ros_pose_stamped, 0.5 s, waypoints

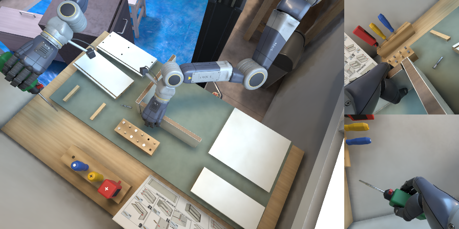R 634 -450 297, 60 -57 -56, 80 40 45, 36, tips 14 20 124, 22 71 125, 4 71 125, -12 72 122, -27 71 109. L 517 -94 65, -5 1 -100, -98 20 5, 9, tips 16 -31 123, 22 -56 124, 6 -56 124, -12 -56 121, -27 -55 109. Base. Camera 762 39 840, -35 -7 -93, -38 92 7
right_pose: {position: {x: 0.6341, y: -0.4496, z: 0.2974}, orientation: {x: 0.546, y: 0.694, z: -0.044, w: 0.468}}
right_gripper: {position: 0.0364}
right_thumb: {thumb_x: 0.0143, thumb_y: 0.0198, thumb_z: 0.1243}
right_index: {index_x: 0.0215, index_y: 0.0708, index_z: 0.1251}
right_middle: {middle_x: 0.0041, middle_y: 0.0714, middle_z: 0.1251}
right_ring: {ring_x: -0.0123, ring_y: 0.0715, ring_z: 0.1217}
right_little: {little_x: -0.0273, little_y: 0.0710, little_z: 0.1092}
left_pose: {position: {x: 0.5166, y: -0.0943, z: 0.0648}, orientation: {x: 0.631, y: -0.776, z: -0.020, w: 0.015}}
left_gripper: {position: 0.0094}
left_thumb: {thumb_x: 0.0159, thumb_y: -0.0311, thumb_z: 0.1233}
left_index: {index_x: 0.0217, index_y: -0.0556, index_z: 0.1245}
left_middle: {middle_x: 0.0055, middle_y: -0.0555, middle_z: 0.1236}
left_ring: {ring_x: -0.0121, ring_y: -0.0555, ring_z: 0.1206}
left_little: {little_x: -0.0272, little_y: -0.0546, little_z: 0.1092}
base: {forward: 0.0000, left: 0.0000, turn_left: 0.000}

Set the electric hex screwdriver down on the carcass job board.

right_pose: {position: {x: 0.5899, y: -0.5107, z: 0.2584}, orientation: {x: 0.748, y: 0.596, z: -0.065, w: 0.286}}
right_gripper: {position: 0.0211}
right_thumb: {thumb_x: 0.0123, thumb_y: 0.0490, thumb_z: 0.1153}
right_index: {index_x: 0.0202, index_y: 0.0562, index_z: 0.1213}
right_middle: {middle_x: 0.0040, middle_y: 0.0639, middle_z: 0.1232}
right_ring: {ring_x: -0.0124, ring_y: 0.0673, ring_z: 0.1209}
right_little: {little_x: -0.0266, little_y: 0.0686, little_z: 0.1090}
left_pose: {position: {x: 0.5157, y: -0.0938, z: 0.0626}, orientation: {x: 0.631, y: -0.775, z: -0.022, w: 0.017}}
left_gripper: {position: 0.0000}
left_thumb: {thumb_x: 0.0160, thumb_y: -0.0704, thumb_z: 0.1042}
left_index: {index_x: 0.0192, index_y: -0.0315, index_z: 0.1115}
left_middle: {middle_x: 0.0049, middle_y: -0.0388, middle_z: 0.1129}
left_ring: {ring_x: -0.0111, ring_y: -0.0496, ring_z: 0.1177}
left_little: {little_x: -0.0260, little_y: -0.0528, little_z: 0.1084}
